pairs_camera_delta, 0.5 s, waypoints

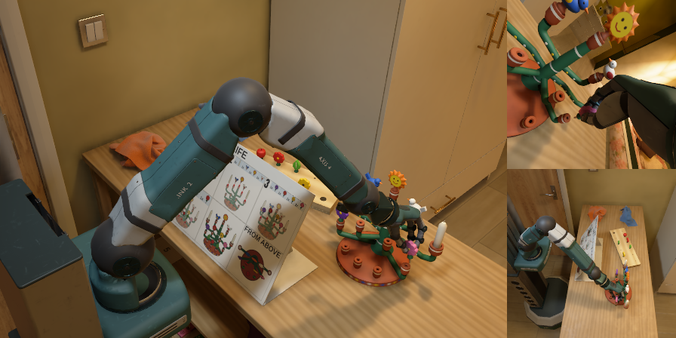R 361 177 1229, 29 85 44, 80 -46 39, 8, tips 15 35 124, 21 57 125, 4 59 125. Base. Camera 1015, 1 -80 -60

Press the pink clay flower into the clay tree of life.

position x=-4 y=+6 z=+8 rotation rx=+3.3 ry=+1.7 rz=+1.9 grip=-8 thumb thumb_x=+1 thumb_y=+11 thumb_z=-3 index index_x=-1 index_y=-7 index_z=-3 middle middle_x=+0 middle_y=-5 middle_z=-2 | base forward=+0 left=+0 turn_left=+0.0
